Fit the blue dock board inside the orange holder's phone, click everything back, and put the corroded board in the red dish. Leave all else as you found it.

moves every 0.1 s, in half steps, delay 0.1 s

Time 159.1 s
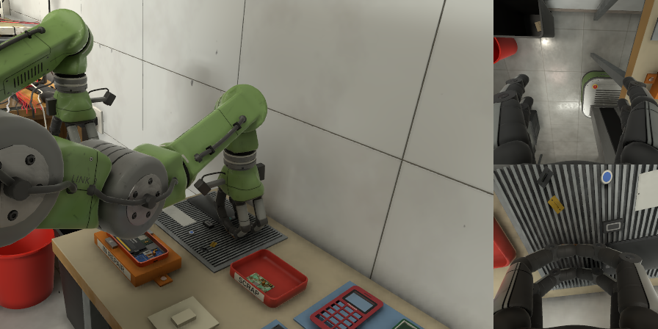C523 R508613429509599506445500584000t519494631i518506631m482507631r482493631e467557357 L420594455500600500568500426126t518574647i518426647m482426647r482574647e381550390

Rt500504497i500493496m500493496r500507496
Rt500505497r500507496
Ri500492495m500492496r500508495
Rt500506497i500491495r500509495
Rt500506496i500490494m500491495r500510494
Rt500507496i500489493m500490494
Rt500507495i500488492m500489493r500511493
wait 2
R499498498
R499494498
R499490498
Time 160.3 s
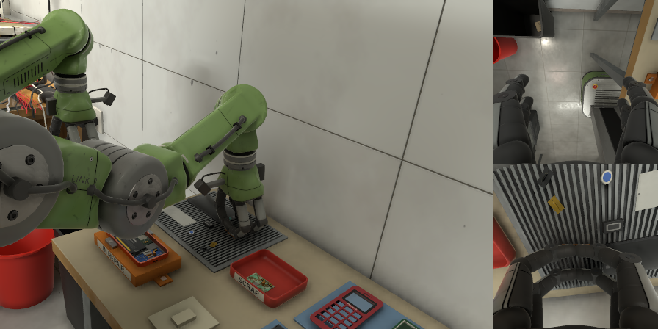C523 R508613429509599506445500584000t519494630i518506631m482505630r482495630e467557357 L420594455500600500568500426126t518574647i518426647m482426647r482574647e381550390

R499486498
R499482496
R499478496
R499474498
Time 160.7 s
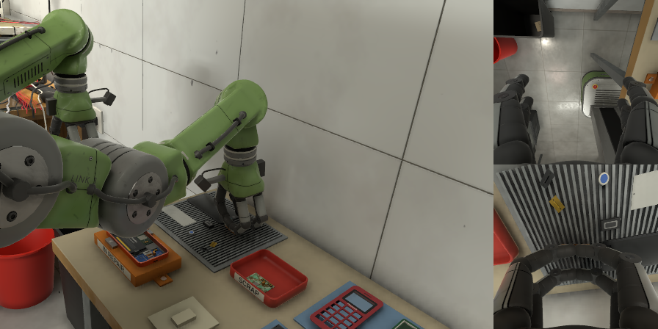C523 R508610429509599506445500584000t519494630i518506631m482505630r482495630e467556357 L420594455500600500568500426126t518574647i518426647m482426647r482574647e381550390

R500474500
R499484498
hold
hold
